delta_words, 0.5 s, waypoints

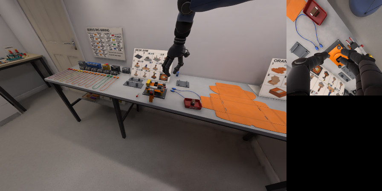R 190 278 605, -4 100 9, -91 0 -42, 36, tips 0 -30 176, 15 29 178, -15 28 178. Base. Head 3 38. Camera 1283, 0 62 78, 100 0 0

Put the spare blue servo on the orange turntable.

R right 90 down 30 away 90 tipaway 4 cw 10 tipleft 1 close 1t500500500i500499500m500500500 B500500500 E498500
